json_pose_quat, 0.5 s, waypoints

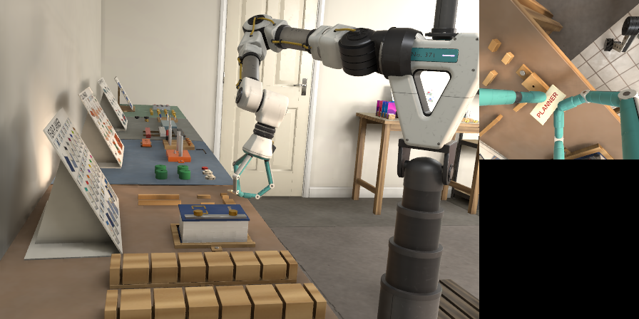R 228 -443 816, 20 -18 -96, 46 89 -7, 14, tips 0 -27 167, 2 3 166, -9 4 165. Base. Camera 1400 330 1222, -82 -54 -19, -56 82 6
{"arm": {"position": [0.228, -0.443, 0.816], "rotation": [0.118, 0.231, 0.964, -0.064], "gripper": 0.014, "thumb": [0.000, -0.027, 0.167], "index": [0.002, 0.003, 0.166], "middle": [-0.009, 0.004, 0.165]}, "base": [0.000, 0.000, 0.000]}

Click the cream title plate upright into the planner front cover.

{"arm": {"position": [0.325, -0.424, 0.848], "rotation": [0.095, -0.051, 0.986, -0.124], "gripper": 0.000, "thumb": [0.000, -0.024, 0.165], "index": [0.000, 0.000, 0.165], "middle": [-0.008, 0.004, 0.165]}}
